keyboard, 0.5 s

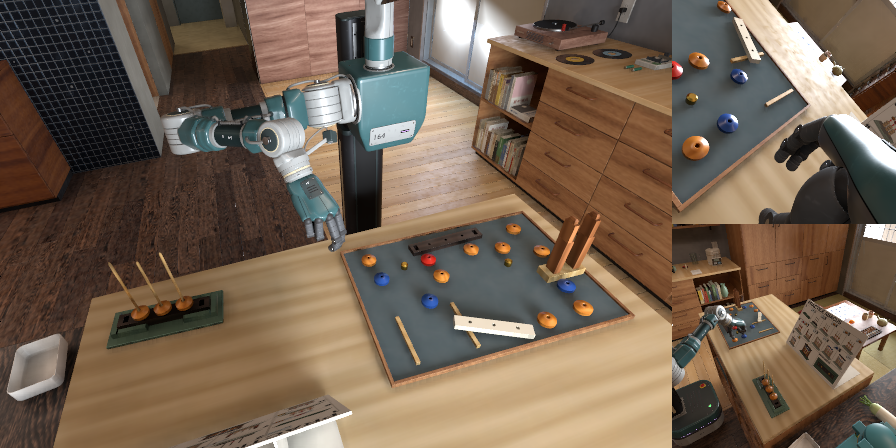R -51 523 591, 1 100 -1, 58 -1 -81, 46, tips 15 16 124, 23 77 126, 6 77 126, -9 40 66, -21 39 59. Base. Camera 1444, -4 64 77, 100 6 0

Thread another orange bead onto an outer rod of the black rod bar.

> d79 f44 w24 q7
